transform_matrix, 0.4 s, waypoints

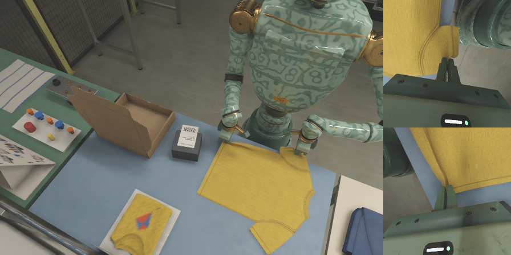R 341 -162 27, -1 0 -100, 100 0 -1, 4. L 267 150 33, 0 0 -100, -100 1 0, 5. Base. Camera 961 -14 1060, -49 -26 -83, -44 90 -3
right matrix: 0.004 1.000 -0.008 0.341 1.000 -0.004 0.003 -0.162 0.003 -0.008 -1.000 0.027; gripper: 0.004
left matrix: -0.006 -1.000 0.002 0.267 -1.000 0.006 0.005 0.150 -0.005 -0.002 -1.000 0.033; gripper: 0.005
base: 0.000 0.000 0.000

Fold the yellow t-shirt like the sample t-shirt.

right matrix: 0.004 1.000 -0.011 0.335 1.000 -0.004 0.003 -0.161 0.003 -0.011 -1.000 0.027; gripper: 0.000
left matrix: -0.006 -1.000 -0.001 0.261 -1.000 0.006 0.006 0.150 -0.006 0.001 -1.000 0.033; gripper: 0.007
